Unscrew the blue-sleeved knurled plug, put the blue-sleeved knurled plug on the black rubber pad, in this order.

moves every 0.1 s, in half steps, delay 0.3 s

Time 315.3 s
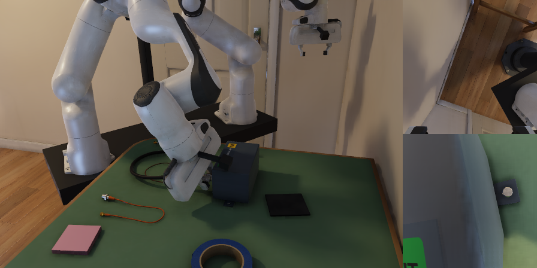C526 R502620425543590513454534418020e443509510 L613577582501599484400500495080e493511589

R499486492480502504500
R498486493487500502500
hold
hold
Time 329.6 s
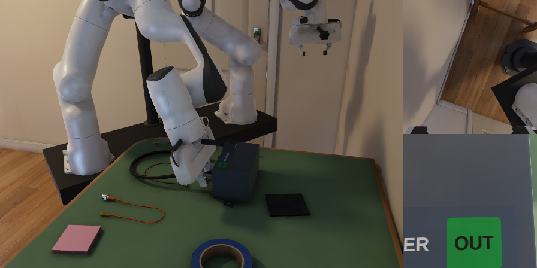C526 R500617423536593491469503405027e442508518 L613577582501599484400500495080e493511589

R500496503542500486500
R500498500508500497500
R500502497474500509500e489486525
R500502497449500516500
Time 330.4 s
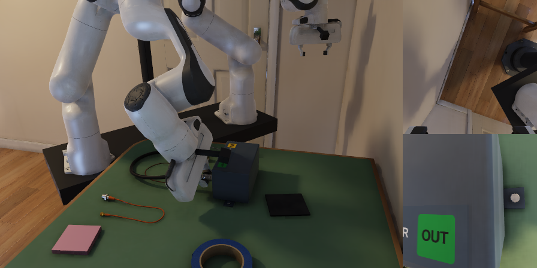C526 R500617424545588516470531410019e440507505 L613577582501599484400500495080e493511589

R500500494425500525510e551562579
R500498494442500521508e547562562
R500498497460498516500
R500500497493498502500
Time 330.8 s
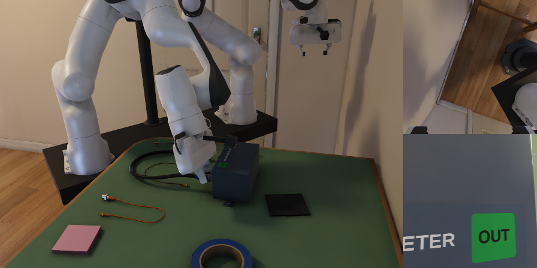C526 R500617423527587458471466411019e445511525 L613577582501599484400500495080e493511589

R502504501528500492500
R500502500553500485500
R501500508569500478500
R499500504579500473500
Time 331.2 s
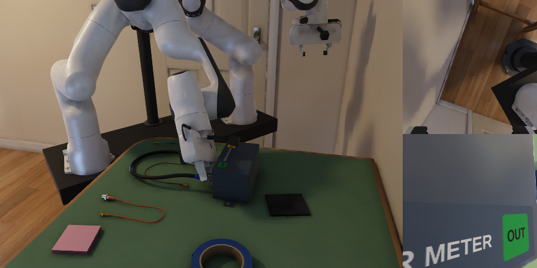C526 R500617422522580443473449418027e451520533 L613577583501599484400500495080e493511589

R500500506586500471500
R502496504583500471500
R500492503575500475473
R500492503560498480500e502514428
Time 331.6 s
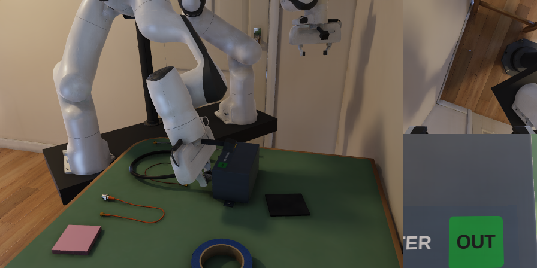C526 R501618424536593491469503405027e442508518 L613577583501599484400500495080e493511589

R500496503542500486500
R500498500508500497500
R501502498473500506500
R501502498446500517500
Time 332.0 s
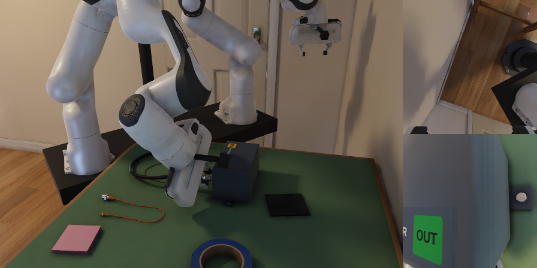C526 R501616424550578536474554420027e441509501 L613577582501599484400500495080e493511589

R498504496431500525500
R500504497420500528500e508500586
R500504494411500529500e526522592
R500502494415500527500e545546592
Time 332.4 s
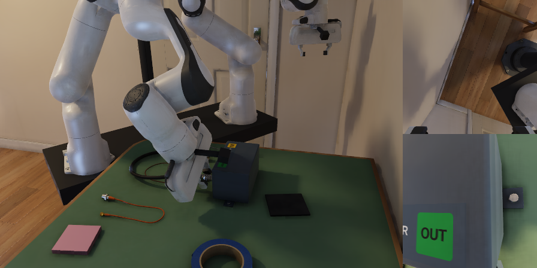C526 R500617424545588516471532410024e440507505 L613577582501599484400500495080e493511589

R500500494425500525508e556564583
R500500494440500520500e548564563
R501500496461500514500e534550540
R500500497495500503500e506508505
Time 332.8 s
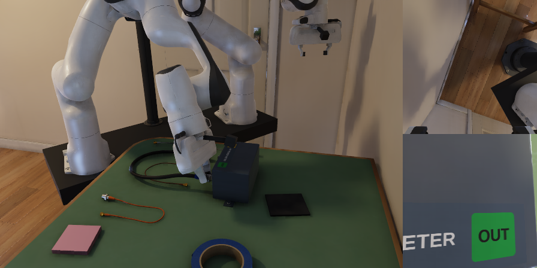C526 R500617423526587458471466411019e445511524 L613577582501599484400500495080e493511589

R500502500525498493500e481470473
R499502502551500484500e461442445
R502502504569500478500
R500502503580500474500
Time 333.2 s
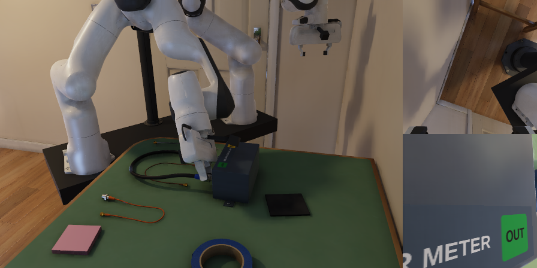C526 R500616423521580443473449418027e451520533 L613577583501599484400500495080e493511589

R500498506586500471500
R500494506583500471500
R499494504575500475473 L500500500
R500494503560498480500
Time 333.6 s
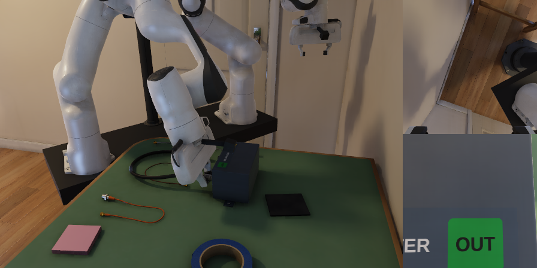C526 R501618424536593491469503405027e442508518 L613577583501599484400500495080e493511589

R500496503544500485500
R500498503525500490500
hold
R499500502500500500500
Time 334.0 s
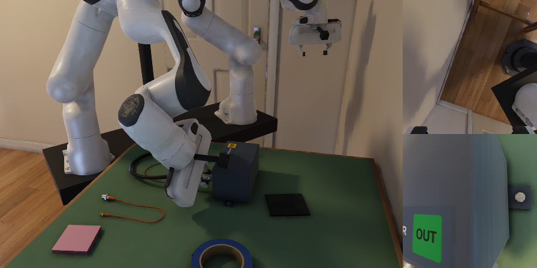C526 R500617424551578537474554420019e441509501 L613577582501599484400500495080e493511589

hold
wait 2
R500500500483500507500e490488518 L500500500
R500502500465500512500e484478539
R498502499446500517500e486478559
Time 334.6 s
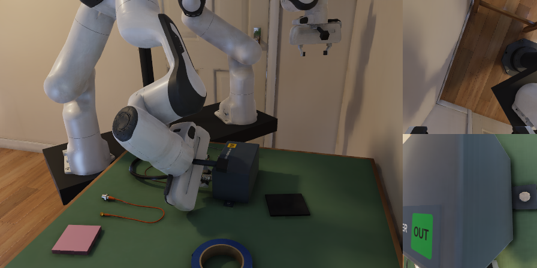C526 R501616424553574542476560424019e442511497 L613577583501599484400500495080e493511589

R500504497432500523500e491484574
R498504496421500527500
R500502494417498529500
R500500494418498527500
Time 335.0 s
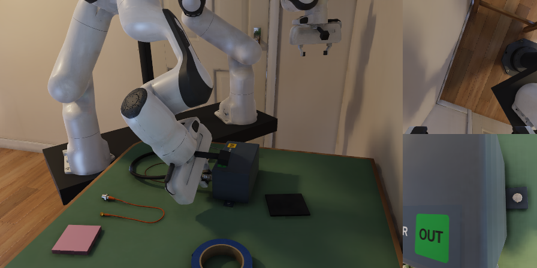C526 R500617424547586522472538412019e440507505 L613577582501599484400500495080e493511589

R500500494425498525510
R498498496440500520508
R500498497461500514500e533546539
R498500499495498503500
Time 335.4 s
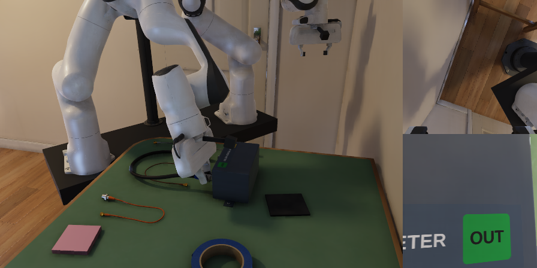C526 R500617423528589465470473408019e445511524 L613577582501599484400500495080e493511589

R500502503527498494500
R500502500551500484500
R500502506569500478500 L500500500
R500502503582500473500
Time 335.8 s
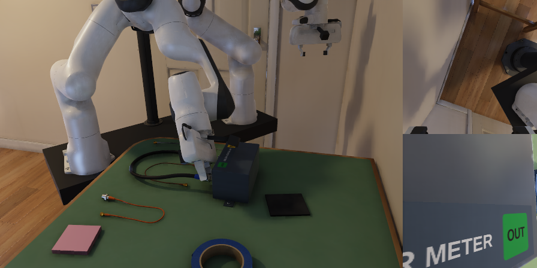C526 R500617423521578441474446420027e451519532 L613577583501599484400500495080e493511589

R500498506586500471500
R500494506582500473500
R499494504575500475473
R502494504561498479500e505516427
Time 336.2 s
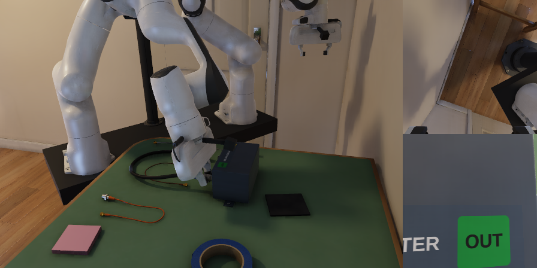C526 R500618423534593484469495405027e442508518 L613577583501599484400500495080e493511589

R502496501542500486500
R500498500508500497500
R498500499475500507500
R500500497446500517500
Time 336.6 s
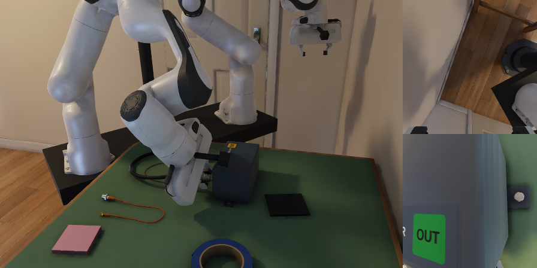C526 R500617424550580533473551418019e441509500 L613577582501599484400500495080e493511589

R498502496431500522500
R498502496421500527500e504498581
R498500493417500529500
R500498494418498527500
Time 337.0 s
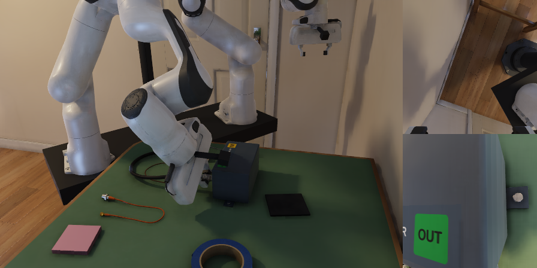C526 R500617424546586521471537412019e440507505 L613577582501599484400500495080e493511589

R500498494425498525510
R500498497440498520508
R500498497460498513500
R500498500495500503500
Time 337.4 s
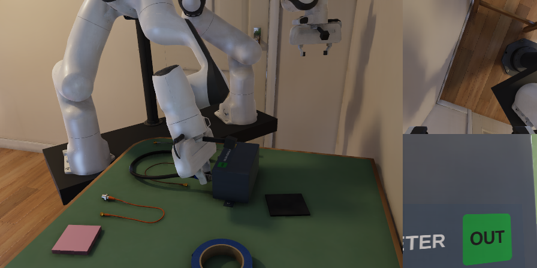C526 R500617423528589465470473408019e445511524 L613577582501599484400500495080e493511589

R502500501528500492500
R499502502553500482500e456436438
R499502502569500478500e444430417
R500502506580498474500
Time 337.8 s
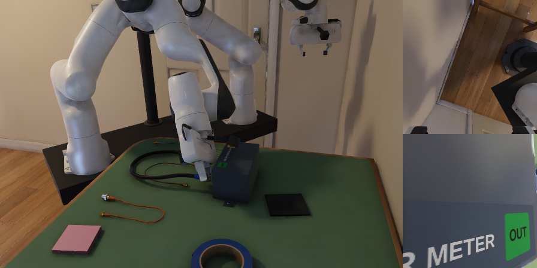C526 R500617423520578441474446420027e451520534 L613577583501599484400500495080e493511589

R502500507586498471500
R500496506583500471500
R500492506575500475473
R500494506561498479500
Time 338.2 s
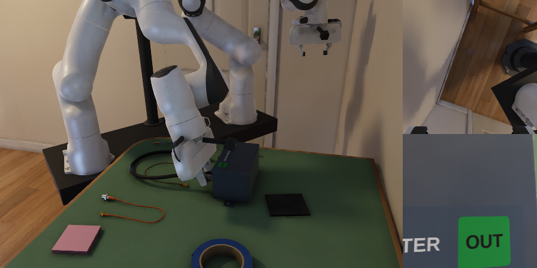C526 R500618423534593484469495405027e442508518 L613577583501599484400500495080e493511589

R499496502542500486500
R500498500508500497500
R501500498475498507500e489486525
R501502498447500518500e484476555
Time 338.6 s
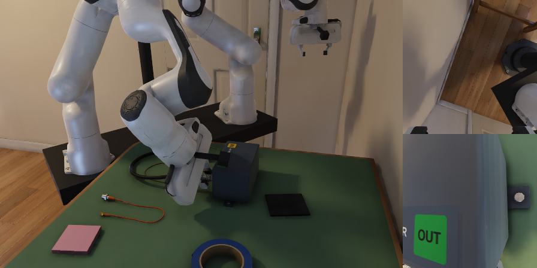C526 R500617424550580533473551418027e441509501 L613577582501599484400500495080e493511589

R500504497431500522500
R500504494420500526500
R500502494415498527500
R500500494418498527500e546544587
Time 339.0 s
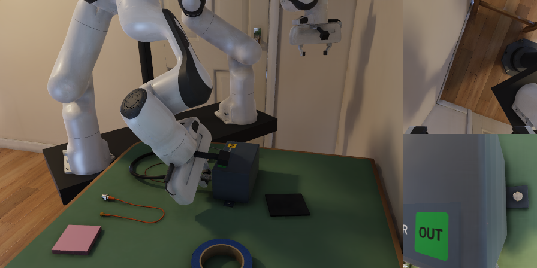C526 R500617424546586522471538412019e439507505 L613577582501599484400500495080e493511589

R500500494427500526510e552560577
R501498496442500521508e548560560
R501498496460498513500e534548540
R501500498493498502500e506508505
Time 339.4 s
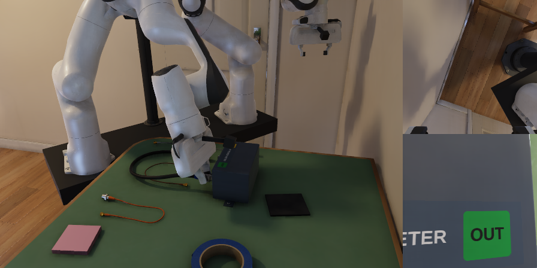C526 R500617423528589465470473408019e444511524 L613577582501599484400500495080e493511589

R500504503528498492500
R497502500553500485500
R500502503569500478500
R500502506580500474500
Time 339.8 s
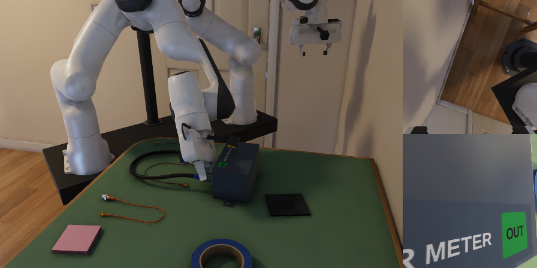C526 R500617423521578441474446420027e451519532 L613577583501599484400500495080e493511589

R500498506586500471500
R502494507583500471500
R500494506575498475473e495506414
R499494504561498479500
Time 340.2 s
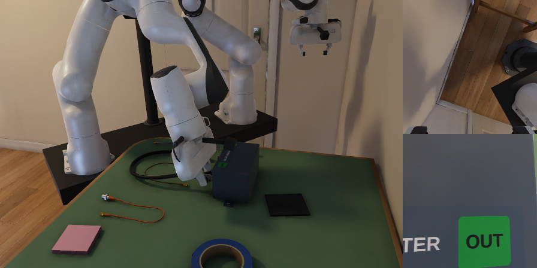C526 R500618423534593484469495405027e442508518 L613577583501599484400500495080e493511589

R499496502542500486500 L500500500
R500500500507500498500
R500502500474500509500
R500502497447500518500
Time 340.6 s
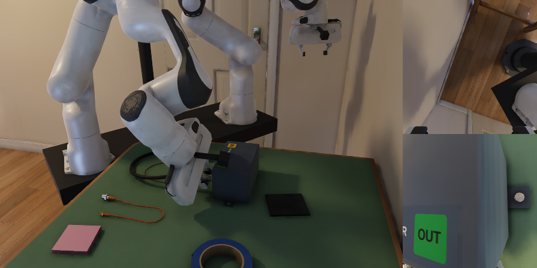C526 R500617424550580533474551418027e440508500 L613577582501599484400500495080e493511589

R500502497432500523500e491482572
R500504494420500526500e504498581
R500502494415498527500e526520589
R500500494418498527500e546544587
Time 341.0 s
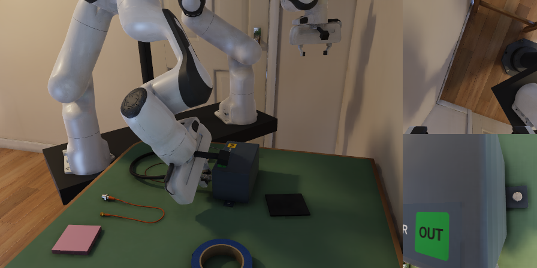C526 R500617424546586522471538412019e440507505 L613577582501599484400500495080e493511589

R500500494425500525510e554560581
R501498496442500521508
R500498497458498514500
R500498497478498507500
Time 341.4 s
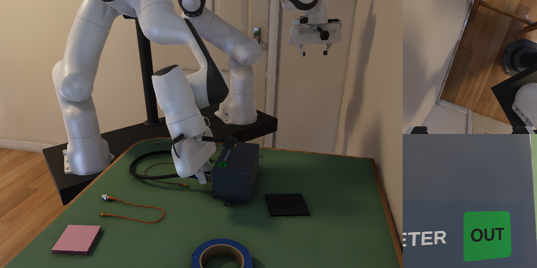C526 R500617423528589465470473408019e444511524 L613577583501599484400500495080e493511589

hold
R500502500
hold
hold
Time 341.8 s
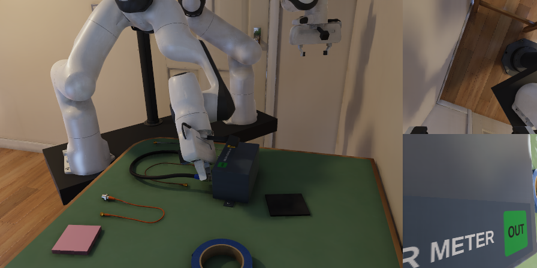C526 R500616422519575437475441423029e452521533 L613577583501599484400500495080e493511589

hold
hold
R500500503515500495500
R500502503535500490500
R498502499554500483500
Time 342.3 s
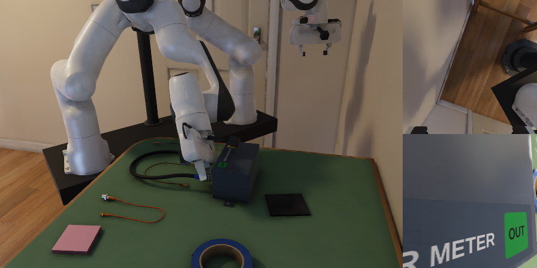C526 R500616422519575437475441423027e452521533 L613577583501599484400500495080e493511589

R500502503569500478500
R500500503579500473500
R502498507586500471500
R500494506583500471500
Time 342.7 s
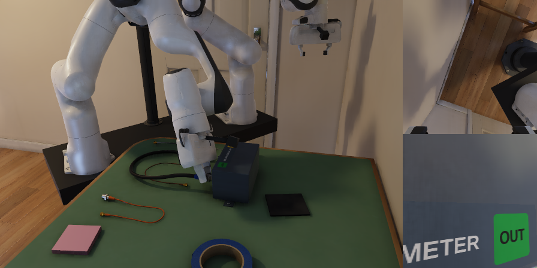C526 R500617423525587457472464411027e447514527 L613577583501599484400500495080e493511589

R497492503575500475473e495506414
R500492503560500480500e503516429
R500496500542500486500
R500498500508500497500
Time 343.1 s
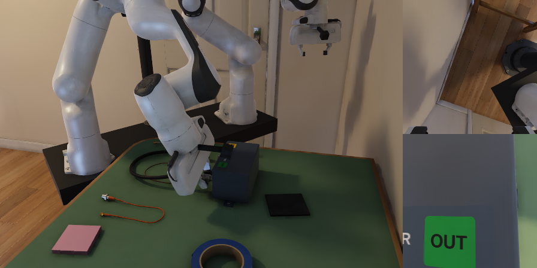C526 R500617424543589513470528409027e440507508 L613577583501599484400500495080e493511589

R500502500475500507500
R498502499446500517500
R500504497429500523500
R498504496421500527500e504498581
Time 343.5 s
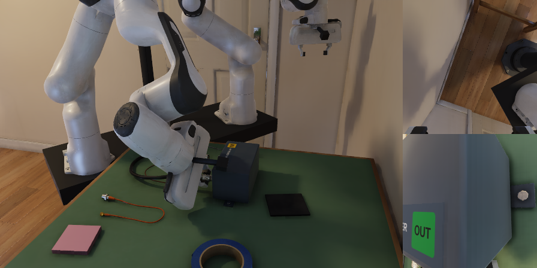C526 R500616424551577538474556421019e441509498 L613577582501599484400500495080e493511589

R500504494417498529500e524520585
R500502494418498527500e544544586
R500500494425498525510e555562580
R500500494442498521508e548562563
